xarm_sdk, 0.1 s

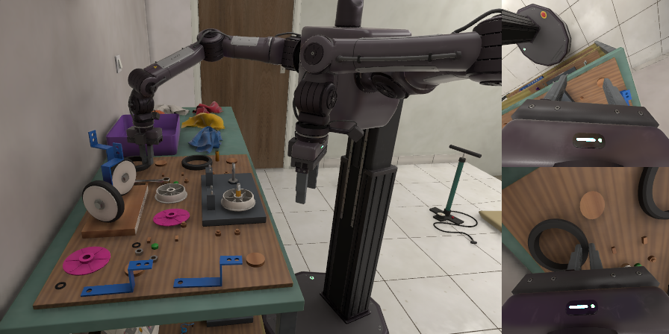R 582 -361 54, 0 0 -100, -83 56 0, 13. L 336 261 184, 0 0 -100, 78 62 0, 70. Base. Camera 745 812 531, -40 -82 -40, -90 43 2
right.set_servo_cartesian([581.6, -361.2, 54.0, 179.9, 0.0, -124.0])
right.set_gripper_position(101)
left.set_servo_cartesian([336.0, 261.0, 183.8, -179.9, -0.1, 128.6])
left.set_gripper_position(540)
base.move(0.0, 0.0, 0.0)

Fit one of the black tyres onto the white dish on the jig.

right.set_servo_cartesian([566.4, -334.9, 82.2, 179.8, 0.0, -123.7])
right.set_gripper_position(0)
left.set_servo_cartesian([335.4, 261.0, 184.0, -180.0, -0.1, 128.6])
